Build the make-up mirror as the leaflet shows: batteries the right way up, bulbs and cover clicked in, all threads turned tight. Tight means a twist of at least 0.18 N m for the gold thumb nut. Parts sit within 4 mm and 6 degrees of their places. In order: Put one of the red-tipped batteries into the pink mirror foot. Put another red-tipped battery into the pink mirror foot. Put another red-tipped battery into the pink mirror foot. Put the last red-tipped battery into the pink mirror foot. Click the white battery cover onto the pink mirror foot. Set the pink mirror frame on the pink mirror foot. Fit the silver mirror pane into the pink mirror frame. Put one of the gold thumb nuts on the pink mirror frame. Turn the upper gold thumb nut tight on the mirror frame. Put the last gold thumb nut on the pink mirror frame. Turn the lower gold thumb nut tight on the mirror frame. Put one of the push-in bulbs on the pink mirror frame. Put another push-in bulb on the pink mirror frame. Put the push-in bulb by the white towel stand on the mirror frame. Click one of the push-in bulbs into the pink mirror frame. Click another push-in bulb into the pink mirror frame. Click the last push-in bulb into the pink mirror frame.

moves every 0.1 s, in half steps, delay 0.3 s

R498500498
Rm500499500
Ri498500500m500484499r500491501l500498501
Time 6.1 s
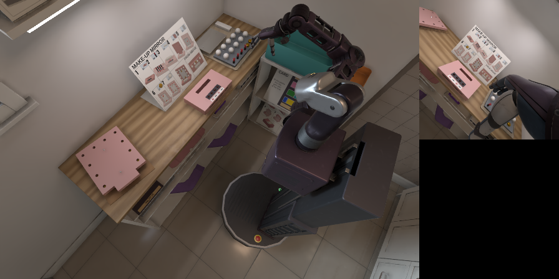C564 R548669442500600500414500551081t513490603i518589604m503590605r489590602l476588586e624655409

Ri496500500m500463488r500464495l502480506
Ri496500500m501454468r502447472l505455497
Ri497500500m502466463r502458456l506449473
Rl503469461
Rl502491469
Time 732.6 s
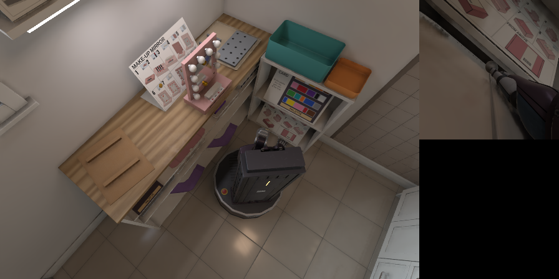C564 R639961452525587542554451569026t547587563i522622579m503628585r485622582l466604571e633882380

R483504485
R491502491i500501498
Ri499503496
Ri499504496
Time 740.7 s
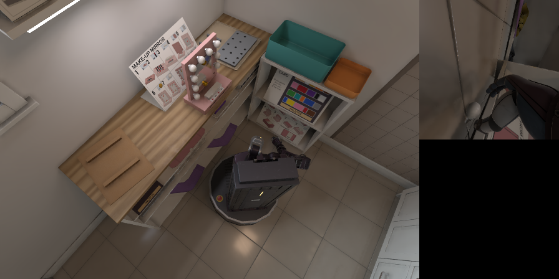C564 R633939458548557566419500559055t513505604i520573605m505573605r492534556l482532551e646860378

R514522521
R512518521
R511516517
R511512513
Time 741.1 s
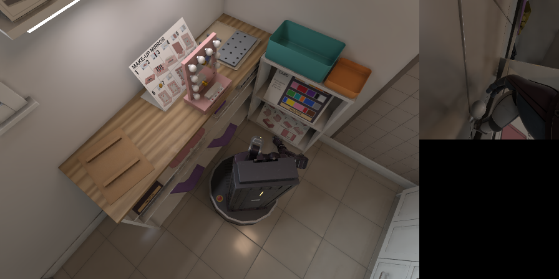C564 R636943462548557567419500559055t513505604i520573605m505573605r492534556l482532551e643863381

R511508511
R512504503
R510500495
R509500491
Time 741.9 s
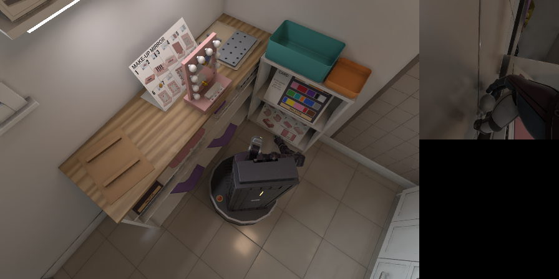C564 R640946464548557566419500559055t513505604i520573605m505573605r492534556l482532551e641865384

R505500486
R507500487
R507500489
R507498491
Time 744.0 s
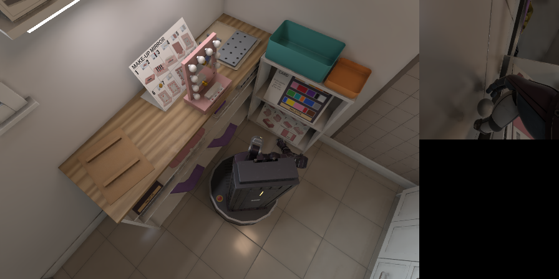C564 R644946457548557566419500559053t513506604i520572605m505572605r492534556l482532551e644862381

Rt500506500i500497500m500497500r500500499l500500499
Rt500500501i500500499m500499500r500500501l500500501
Rt500499500i500499500m500499500
R500498500t500498500
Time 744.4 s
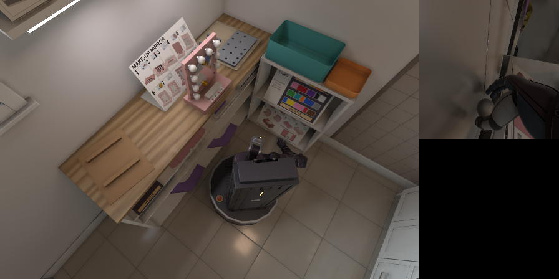C564 R644946458548557566419499559045t513511604i520569605m505569605r492534555l482533550e643863381

hold
Rl500500499
Rt500505500i500495500m500495500
hold
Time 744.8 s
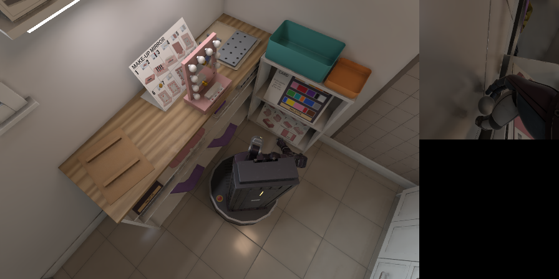C564 R644946458548557566419499559044t513511605i520568605m505568605r492534556l482533551e643863381

Rt500505500i500495500m500495500
Rt500504500i500495500m500495500
Rt500504500i500495500m500495500
Rt500504500i500495500m500495500
Rt500499500i500499500m500497500
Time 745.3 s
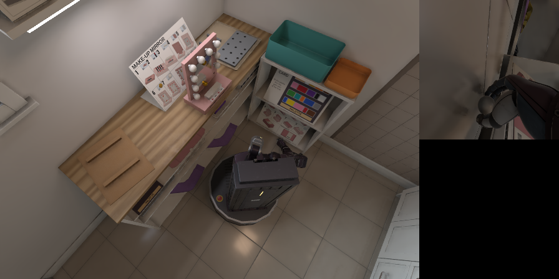C564 R644946458548557566419500559034t513516605i520562605m505562605r492534556l482533550e643863381

Rt500505499i500498499m500498499r500500499
Rt501510498i499496499m500497498r500500497l500500498
Rt501513497i499495499m500496498l501500498
Rm500495499r500500497l501500498
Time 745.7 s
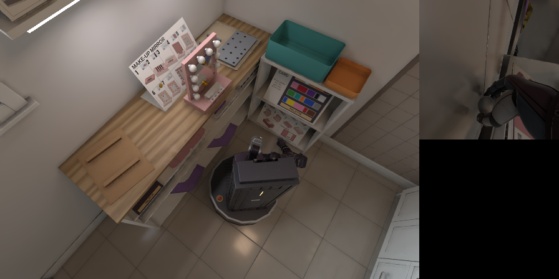C564 R644946458548557566419499559030t513516605i520559605m505558606r492534556l482533550e643863381

Ri500494499m500495499l501501498
Rt500510498r500500498l500500498
Rm500494498r500500498l500500498
hold
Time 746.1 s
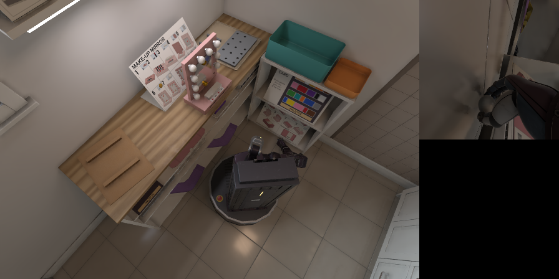C564 R644946458548557566419500559027t513519604i520559605m505559605r492534552l483533547e643863381

Rr500500498l500500498
hold
Rt501510498i499494499r500501498l500501498
hold
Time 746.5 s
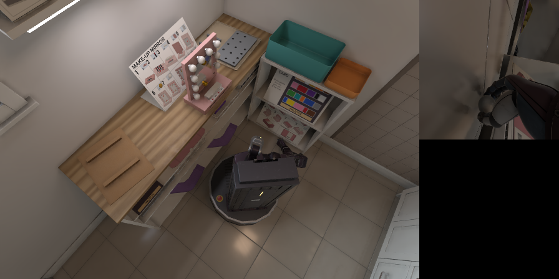C564 R644946458548557566419500559027t513519604i521559605m505558605r492534549l482533544e643863381

hold
R498496498
R497490494r499501499l500501500
R495488494
R495488494
R493488489e510486495
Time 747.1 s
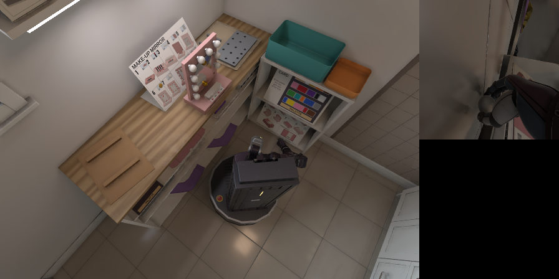C564 R644946458548558566419499559027t513519604i520559606m505558605r492535548l482534543e644862381

R489484485
R489482485
R487484485
R487480483
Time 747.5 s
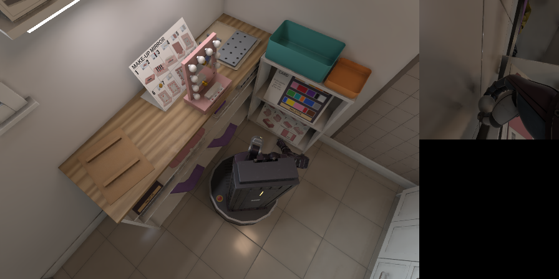C564 R643943456548557566419500559027t513519604i520559606m505558605r491535548l482535543e646859379

R486476481
R484474477
R482470476
R484472479
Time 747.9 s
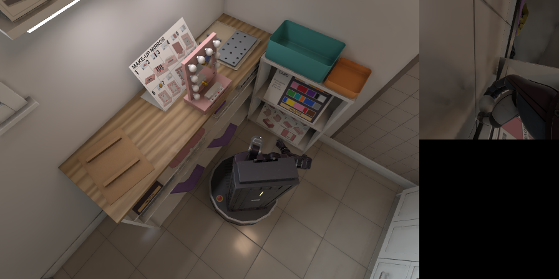C564 R640939452548558566419500559027t513519604i520559606m505558605r491535548l482535543e649856376

R488476481
R493486489
hold
hold
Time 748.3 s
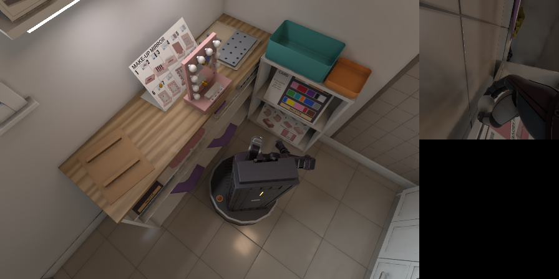C564 R637934447548558566419500559027t513519604i520559606m505558605r491535548l482535543e652850373

R498498500
R498494500
R500488500e500488502
R500480500e498478502
R500470500e498470500
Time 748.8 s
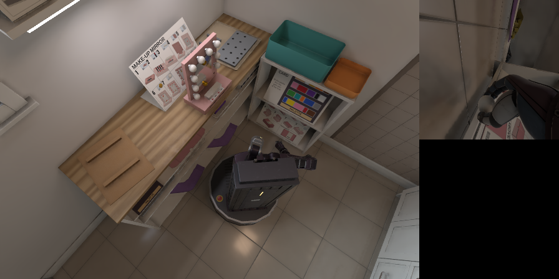C564 R636932446548558566419499559027t513519604i520559606m505558605r491535548l482535543e653849373

R500464500e500464500
R500456500e502458500
R500448500e504450498
R500446500e504450498
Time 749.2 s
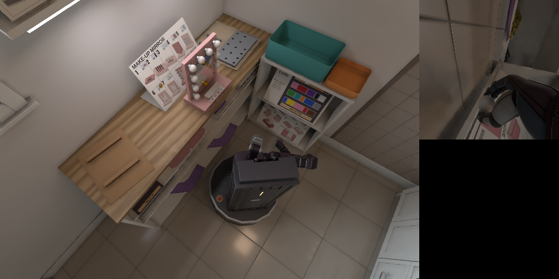C564 R636927446548557566419499559027t513519604i520559606m505558605r491535548l482535543e653843373

R498452500e502454500
R498458500e500460500
R500462500e498464500
R500462500e498462500
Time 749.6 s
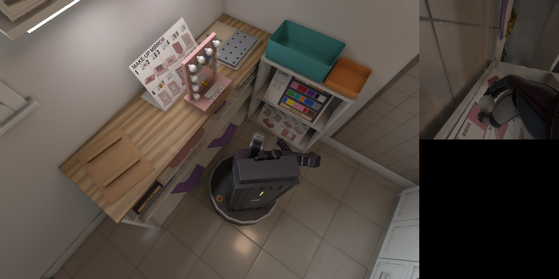C564 R636916446548557566419500559027t513519604i520559606m505558605r491535548l482535543e654833373

R500458500e500458500
R500458500e500458500
R500456500e500458500
R498458500e500460500
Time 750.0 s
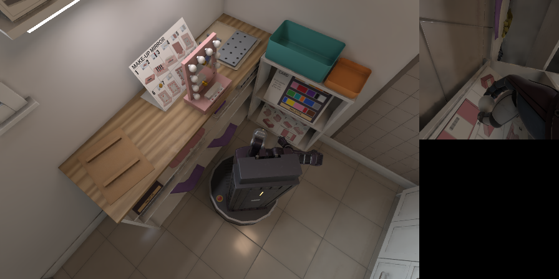C564 R636908446548557566419499559027t513519604i520559606m505558605r491535548l482535543e654824373

R498460500e500460500
R500460500e500462500
R500460500e500462500
R500460500e500462500
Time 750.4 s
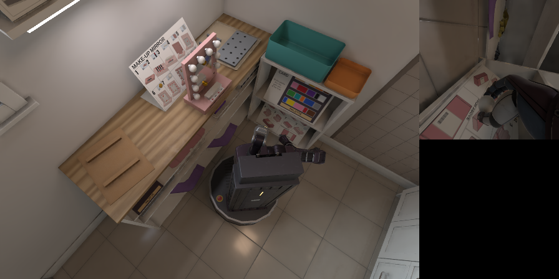C564 R636899446548557566419499559027t513519604i520559606m505558605r491535548l482535543e654815373

R500460502e498462500
R498458500e498460500
R498456500e500456500
R500460500e500460500
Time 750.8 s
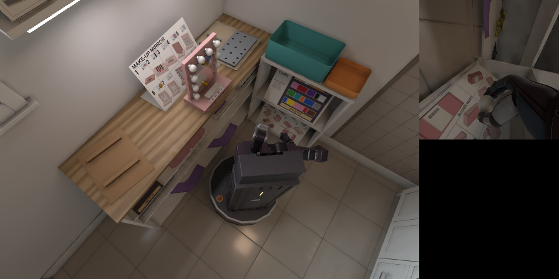C564 R636890446548557566419499559027t513519604i520559606m505558605r491535548l482535543e654807373

R500460500e500460500
R498460500e500460500
R498458500e500460500
R500458500e500460500
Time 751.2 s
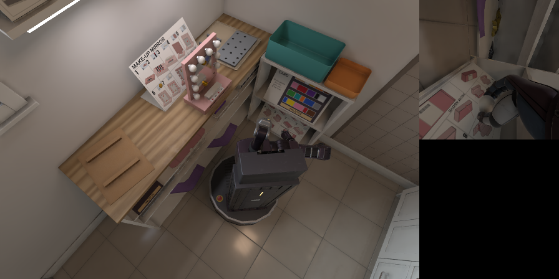C564 R636881446548558566419499559027t513519604i520559606m505558605r491535548l482535543e654798373

R500458500e500460500
R500460500e498462500
R498458500t502510498i498493498r500501499e498460500
R498458500e498458500
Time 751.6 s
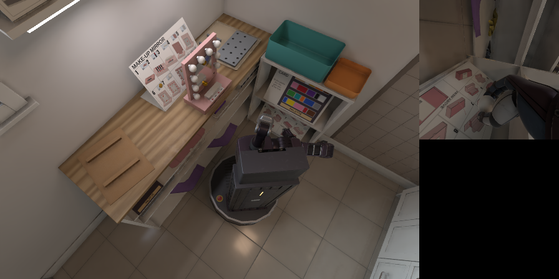C564 R636873446548557566419499559027t513519604i520559606m505558605r491535548l482535543e654789373

R500462500e496462500
R500472500e496470500
R498480500e498480500
R498488500t500510498i500494499m500496499
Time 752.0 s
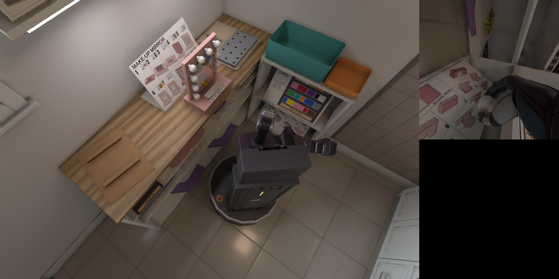C564 R636864446548557566419499559027t514518604i519558605m505558605r491536547l482535543e653781373

hold
hold
hold
hold
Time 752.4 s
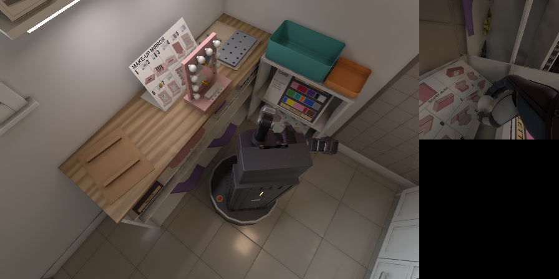C564 R636861446548558566419499559027t514518604i520559605m505558605r491536547l482535543e653778373

R500494500e500494500
R500486500e498488500
R500478502e498478500
R498470500e500472502
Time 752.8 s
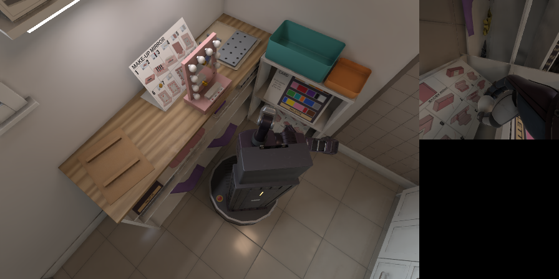C564 R636860446548558566419499559027t514518604i520559605m505558605r491536547l482535543e653778373

R498462500e502464500
R498454500e502456500
R500446500t499510498e504448500
R500450500e502452500
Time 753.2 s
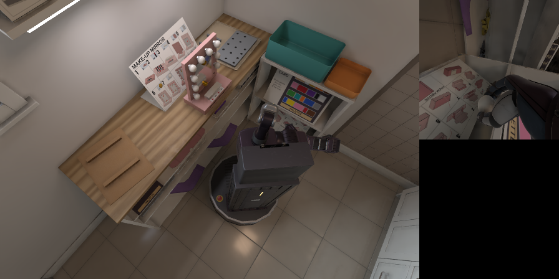C564 R636853446548557566419499559027t514518604i520559605m505558605r491536547l482535543e653772373

R500454500e500454500
R498454500e500456500
R498454500e500456500
R498456500e500456500
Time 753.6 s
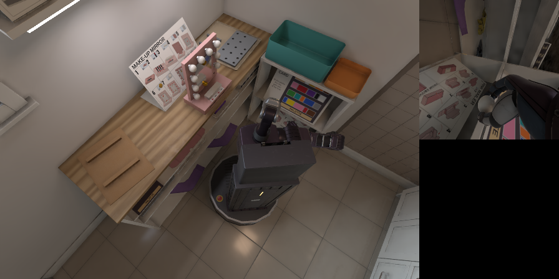C564 R636844446548558566419499559027t512518604i520558605m505558605r491536547l482535543e654761373

R498460500e498460500
R500456500e500458500
R500458500e500460500
R498456502e500458500
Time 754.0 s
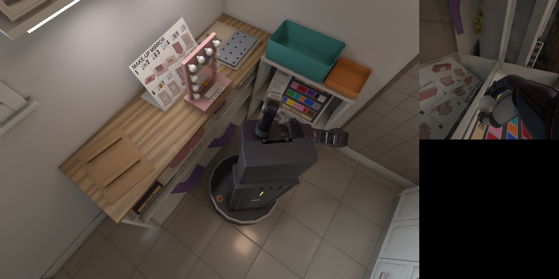C564 R636834446548557566419499559027t512518604i520558605m505558605r491536547l482535543e653752373

R498456500e500458500
R498458500e500458500
R500458500e500458500
R500458500e500458500
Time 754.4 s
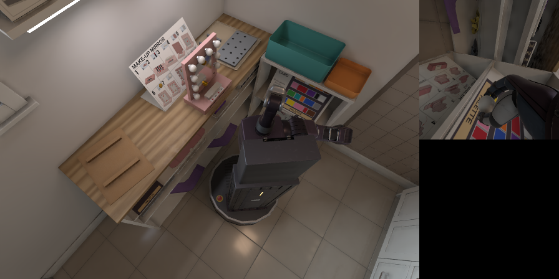C564 R636825447548557566419499559027t512518604i520558605m505558605r491536547l482535543e654743373

R498460500e500460500
R498462500e500464500
R498460500t502510498e500462498
R498458500e500460500
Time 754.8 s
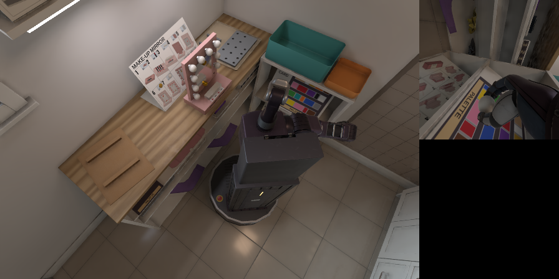C564 R636817446548557566419500559027t512518604i520558605m505558605r491536547l482535543e654734373

R498458500e500458500
R500458502e500460500
R500460500e500460500
R498460500e500460500
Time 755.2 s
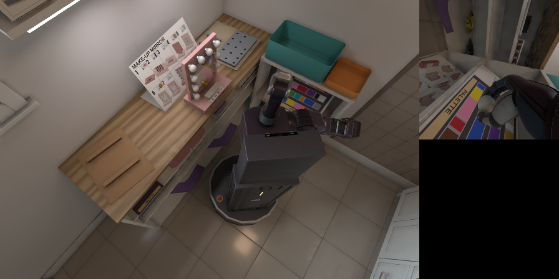C564 R636808446548557566419499559027t513518604i520558605m505558605r491536547l482535543e654726373

R498458500e500460500
R498460500e500462500
R498462500e500462500
R498462500e500462500
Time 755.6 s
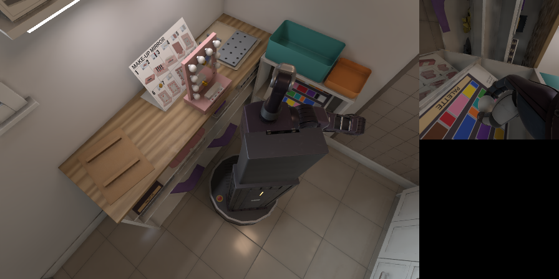C564 R636800446548557566419499559027t513518604i520558605m505558605r491536547l482535543e654717373

R498464500e498464500
R500470500t500510498e494470500
R498480502e494480500
R498488502
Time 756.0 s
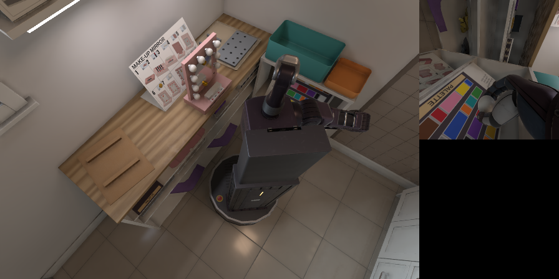C564 R636792446548557566419499559027t513518604i520558605m505558605r491536547l482535543e654709373

hold
hold
hold
hold
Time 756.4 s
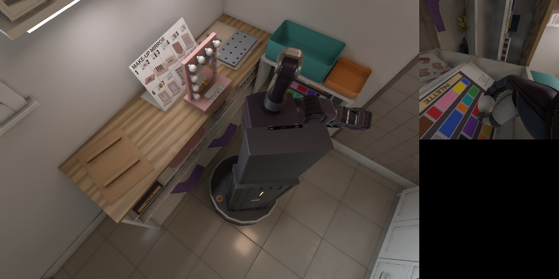C564 R636789447548557566419499559027t513518604i520558605m505558605r491536547l482535543e653707373

R480488498500494502500
R460478497502486504500
R442468495505480508500
R430462496507474511500
R422458498507472513500
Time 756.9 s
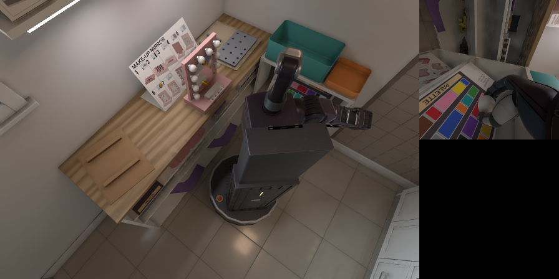C564 R633788446545558568417498556027t513518604i520558605m505558605r491536547l482535543e653705373

R422456498507472513500
R422456498507470511500
R420456497509470513500
R418456497509470513500
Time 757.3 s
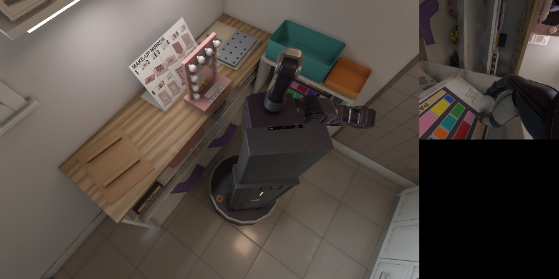C564 R618780446527557577409489540027t513518604i520558605m505558605r491536547l482535543e655702373

R420458497507470513500
R420458497507470513500
R420458499507472513500
R418460501507472513500
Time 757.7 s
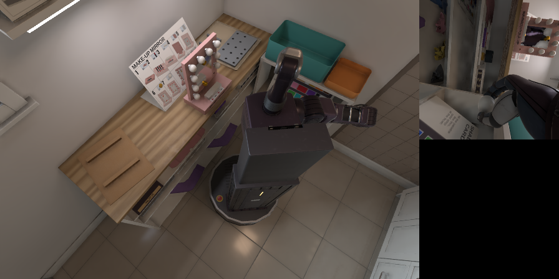C564 R601771445505554584404480519027t513518604i520558605m505558605r491536547l482535543e655702375

R415462505507472511500
R417462507507474511500
R417462509505474510500
R417464511505476510500e480514547
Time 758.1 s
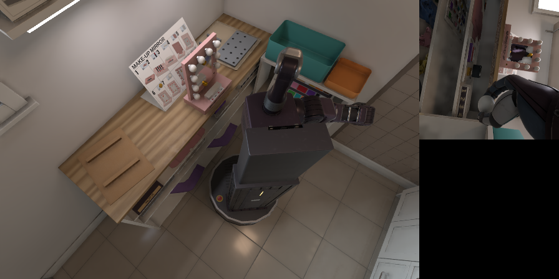C564 R583762445483549585404471498027t513518604i520558605m505558605r491536547l482535543e653704379

R417466511505476510500
R417468511505476510500
R417468513505476508500
R415466513507476509500
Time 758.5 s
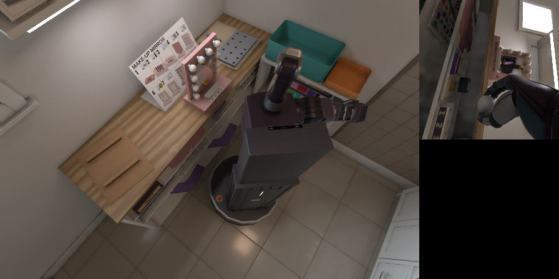C564 R565754448464543583409464479027t513518604i520558605m505558605r491536547l482535543e649708387

R415466513507476511500
R417466513505476510500
R417466513505476508500
R417466513505476508500
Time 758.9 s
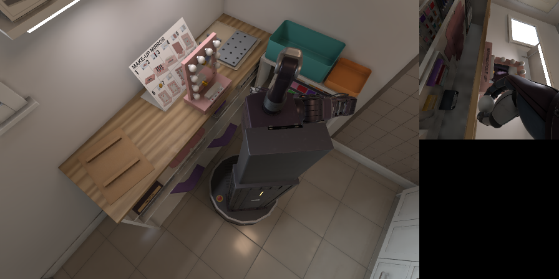C564 R547747450447536577417459462027t513518604i520558605m505558605r491536547l482535543e641711400

R417466513505476510500
R421468514505478508500e440484565
R427472510505480508500e441482557
R445478508503486506500
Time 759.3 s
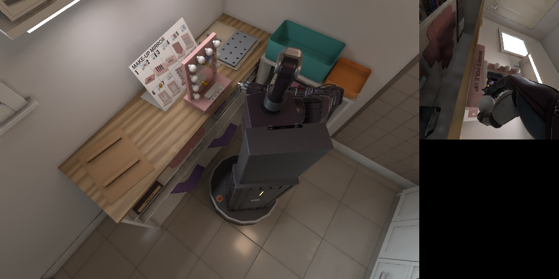C564 R529740453432529567428456447027t513518604i520558605m505558605r491536547l482535543e630710415

R461484505502490504500
R480492502
hold
hold
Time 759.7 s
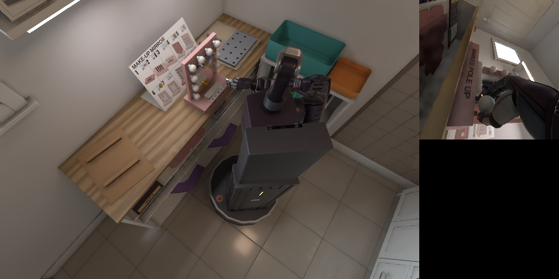C564 R515734455422523559438454436027t513518604i520558605m505558605r491536547l482535543e619707424

hold
hold
hold
R498500498
hold
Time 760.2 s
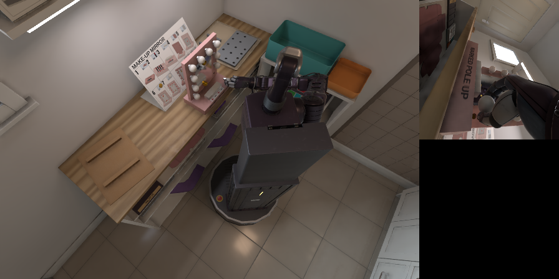C564 R513734455422523558439453436027t513518604i520558605m505558605r491536547l482535543e619707424

R498500498
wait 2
R483498511502498500500
R468496523
R460496529
R460496529
R468496523502500500500
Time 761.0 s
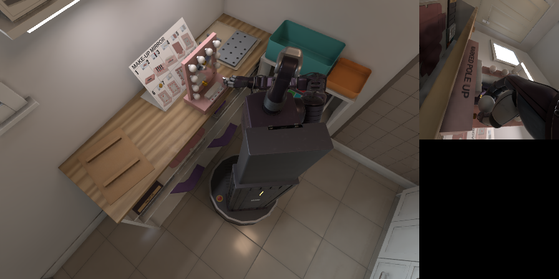C564 R510734458421522557440454435027t513518604i520558605m505558605r491536547l482535543e615707426

R476498518
R485498509t499510498
hold
hold
